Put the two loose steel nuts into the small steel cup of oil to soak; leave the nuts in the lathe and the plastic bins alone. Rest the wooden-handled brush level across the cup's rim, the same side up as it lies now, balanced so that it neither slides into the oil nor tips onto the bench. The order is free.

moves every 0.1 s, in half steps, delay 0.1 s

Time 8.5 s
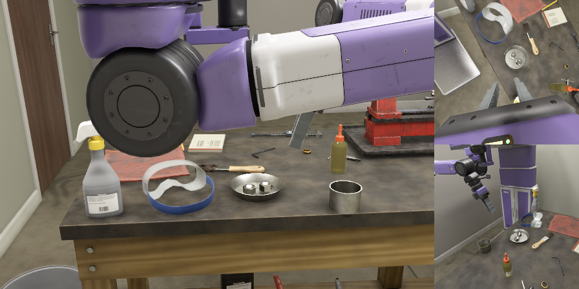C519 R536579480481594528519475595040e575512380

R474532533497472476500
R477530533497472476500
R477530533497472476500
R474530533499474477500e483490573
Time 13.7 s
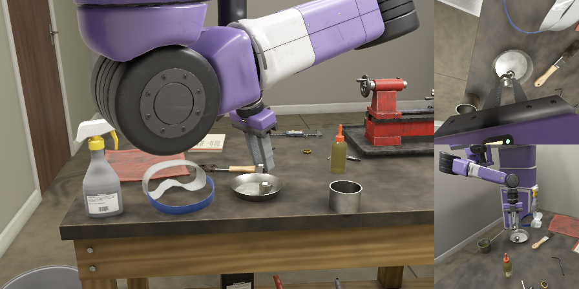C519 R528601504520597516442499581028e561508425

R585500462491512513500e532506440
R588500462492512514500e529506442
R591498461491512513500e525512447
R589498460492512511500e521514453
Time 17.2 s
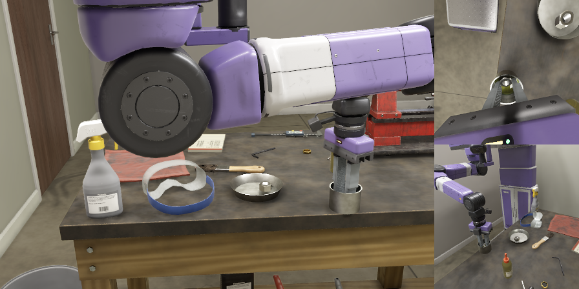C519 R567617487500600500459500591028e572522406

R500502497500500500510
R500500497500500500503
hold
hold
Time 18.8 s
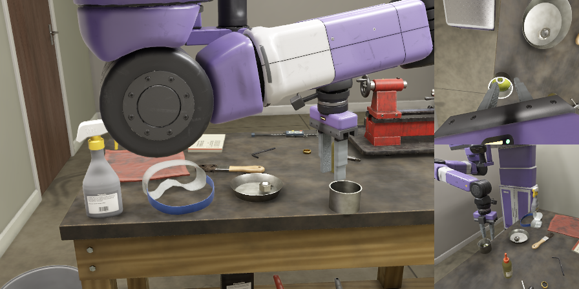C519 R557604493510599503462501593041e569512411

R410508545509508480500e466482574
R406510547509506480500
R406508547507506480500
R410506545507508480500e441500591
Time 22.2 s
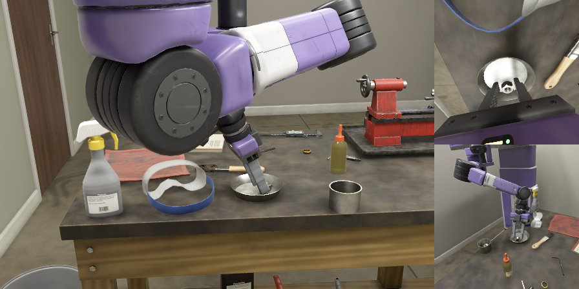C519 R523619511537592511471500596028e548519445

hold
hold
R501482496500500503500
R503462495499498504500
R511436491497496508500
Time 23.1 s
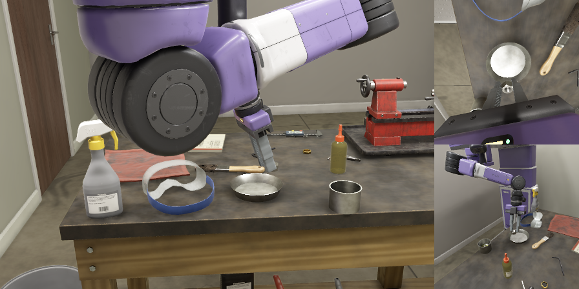C519 R531602506526596509468500595028e558508430

R591494454492494519500e548508421
R593500451493494517500e541510424
R593500451494494515500e536512425
R592500452494494515500e528518436
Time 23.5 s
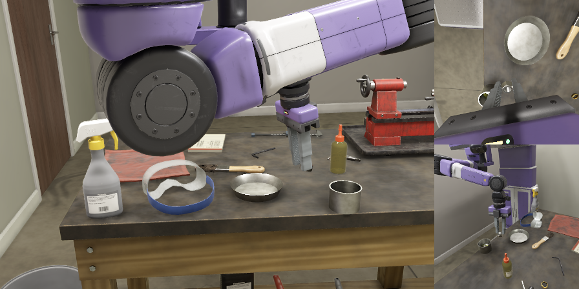C519 R551601496511599504463500593028e568510413

R583500455494494515500e520516451
R559498468496496509500e513514468
R535498481497498505500e506508485
R517498490
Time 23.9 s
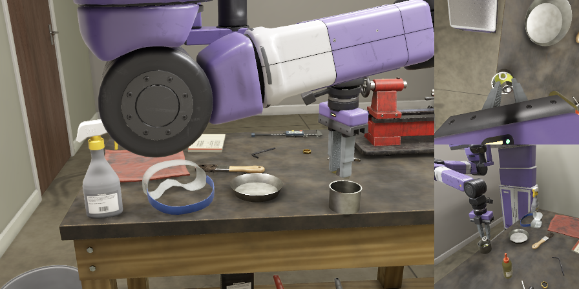C519 R567601488501600501459500591028e571514405

R506496495500500500500
R501496498
hold
hold
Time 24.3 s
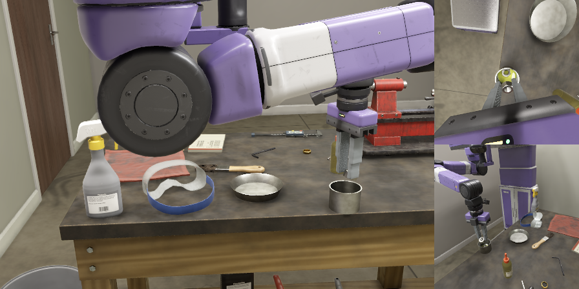C519 R568601487500600500459500591028e571514404

hold
hold
hold
R497498500
hold
hold
R498496499
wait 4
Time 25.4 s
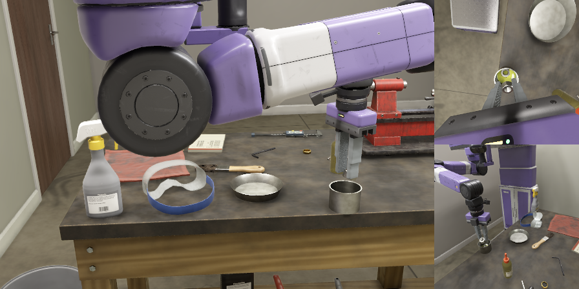C519 R568602488500600500459500591028e571514405

hold
R498508499
R497520498
R498532496
R500538497
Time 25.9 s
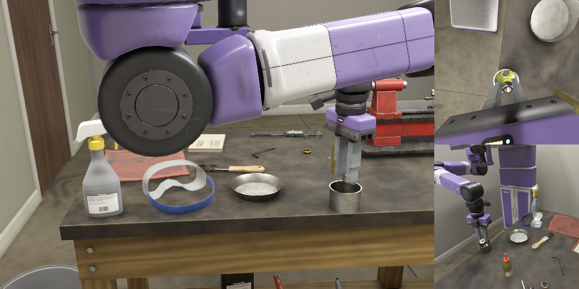C519 R568606488500600500459500591028e572517405

R500536500
R502530501
R503522500e499512504
R503512500e499506504
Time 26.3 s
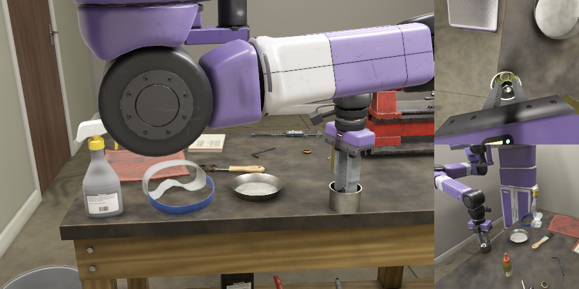C519 R568614488500600500459500591028e572522406

R501504498e499502504
R498502499500500500510
R498500499500500500503
R498496499
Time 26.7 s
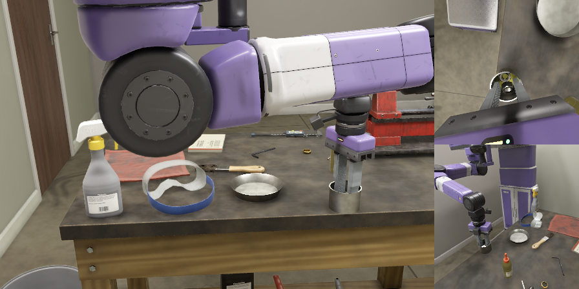C519 R569615488500600500459500591035e571522406

hold
hold
hold
hold
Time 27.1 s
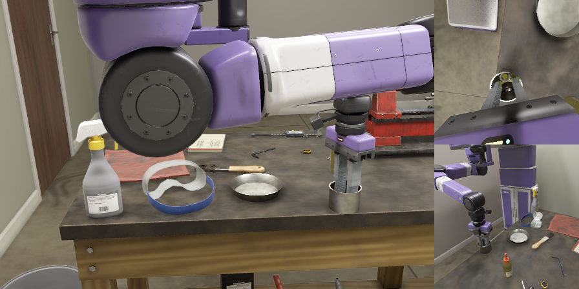C519 R568615488500600500459500591031e571522406

hold
R500484497
R500468497
R498452499500502500500
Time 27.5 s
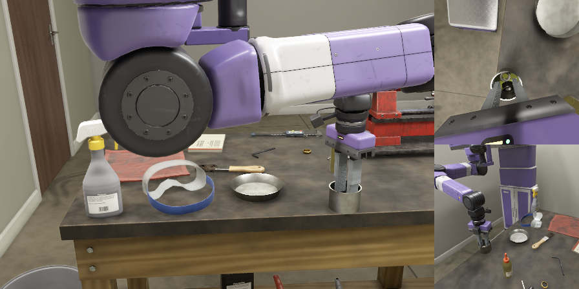C519 R569612488500600500459500591031e572520406

R497444500501504498500e498462496
R486454510502504497500
R477472516500504497500
R482488512e498518513
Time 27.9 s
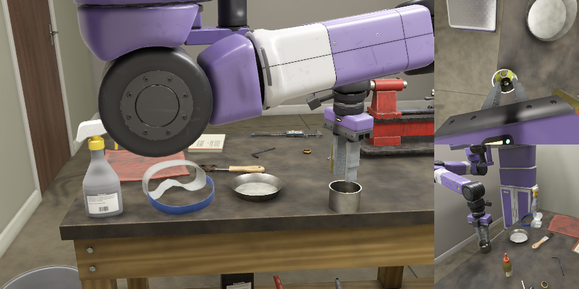C519 R566603490502600500462500592031e571514407

Re506550495
R498498499e507560490
hold
hold
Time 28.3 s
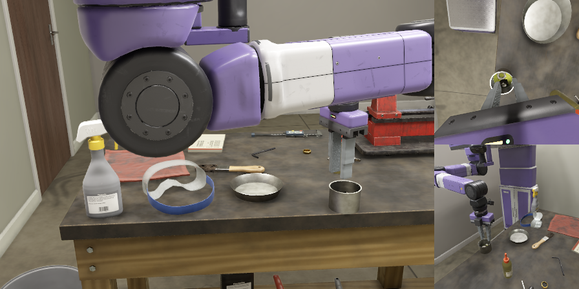C519 R565603491502600500462501593031e572524406

hold
R491498506501504496519
R476498520503510492500
R455500537502514490500
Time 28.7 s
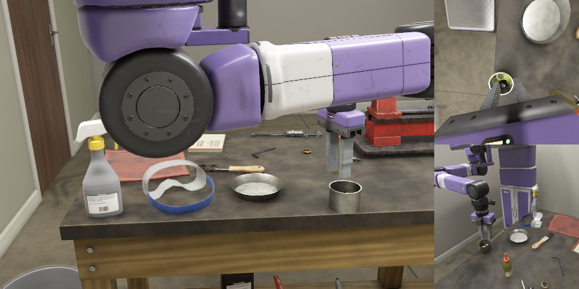C519 R563603493505600501466501594050e571523408

R437504551501516488500
R427504559501516488500
R423504561501516488500
R422504563502518490500
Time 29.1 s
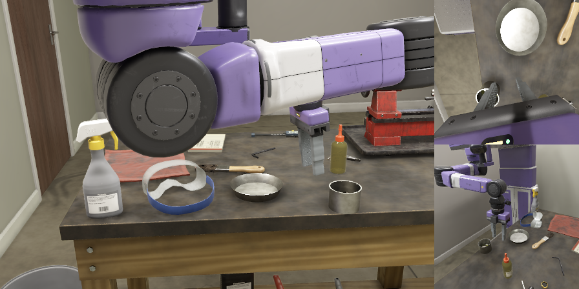C519 R548605505514599500478503597050e564524425

R423504561504518488500
R423504561502516487500
R423504561502516487500
R423504561504516488500
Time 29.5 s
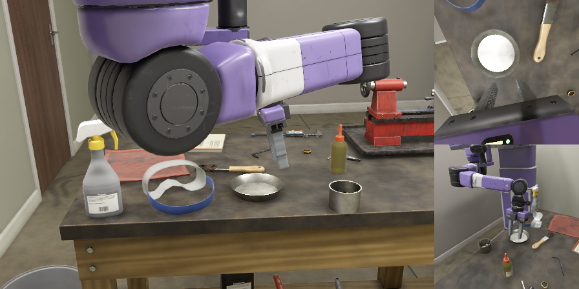C519 R531606520523597499492503600050e550526444

R423502561504516488500
R423502561504516488500
R498496499500500500500
R496492502
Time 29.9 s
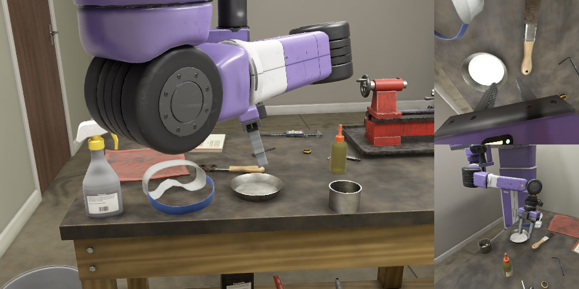C519 R524607525526596498498503600050e542527451

hold
R493494500
hold
R500496497500500500500
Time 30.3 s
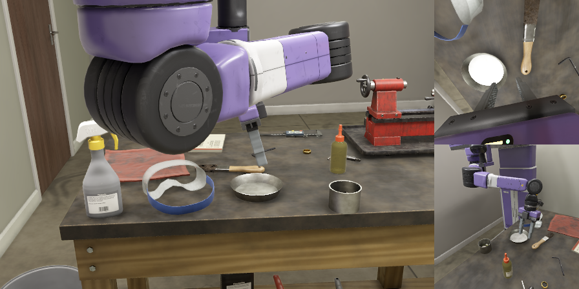C519 R524607525526596498498503600050e542527451

hold
R500496500
hold
Re500524500
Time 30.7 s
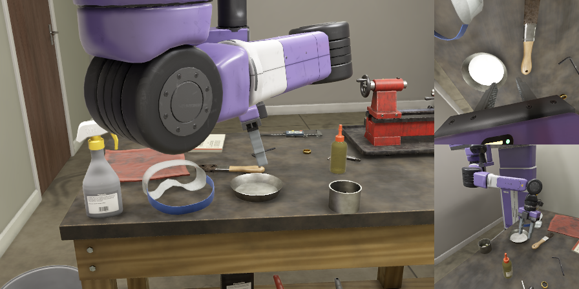C519 R524607525526597497498503600050e542527451

Re502552494
Re500564493
Re495564494
Re490564498
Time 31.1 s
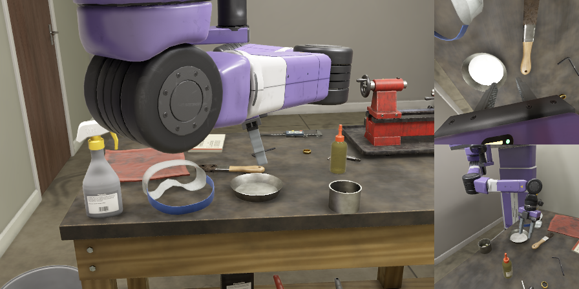C519 R524607525526597497498503600050e542540450

Re485562497
Re482560497
Re477560498
Re478548499
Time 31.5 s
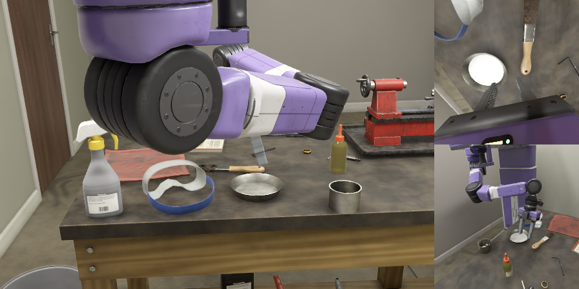C519 R524607525526597497498503600050e538554449

hold
hold
hold
R500498497
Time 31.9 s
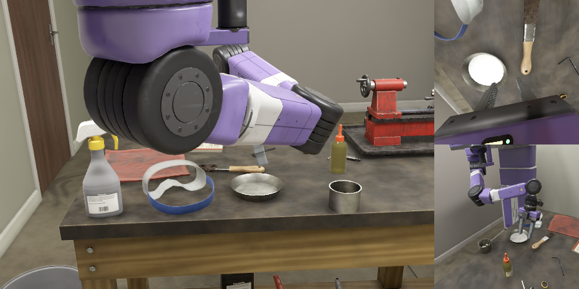C519 R524607525526597497498503600050e537556449

Re497500498
Re495494497
R498498499e497486498
Re498484496
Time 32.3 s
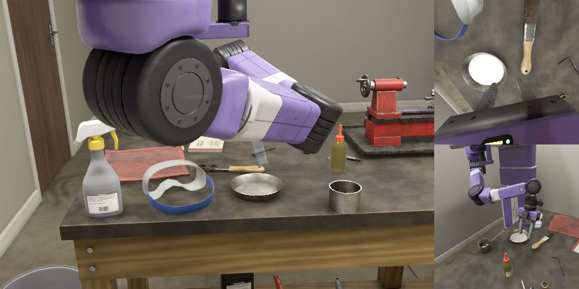C519 R524607525526596497498503600050e536555448

Re496482495
Re496482495
Re496484495
R500496497e497488498
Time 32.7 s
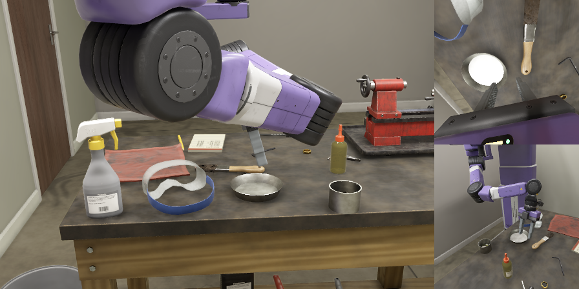C519 R524607525526597497498503600050e536551447

Re498492499
hold
hold
R491496506501502498500
